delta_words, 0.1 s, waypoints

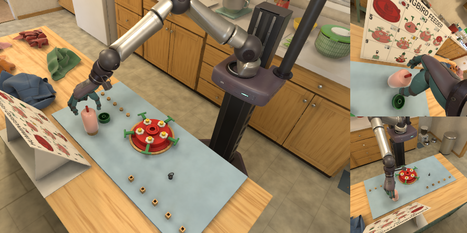R -298 693 703, 0 100 0, -94 0 -34, 72, tips 15 3 125, 23 90 125, 6 90 125, -10 40 66, -21 39 59. Base. Camera 843, 6 71 71, 100 -9 0

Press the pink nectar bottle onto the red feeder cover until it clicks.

R right 1 down 23 near 1 tipaway 0 close 1t500500500i500500500m500500500r500500501l500500500 B500500500
